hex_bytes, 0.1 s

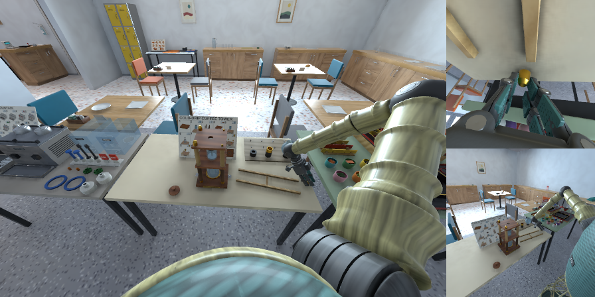R 511 737 540, 55 75 -37, 56 0 83, 21. Base. Head -27 41. Camera 772, 0 66 75, 100 1 0

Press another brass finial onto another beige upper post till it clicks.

7E17FC7DE800800800FFF800800800800800
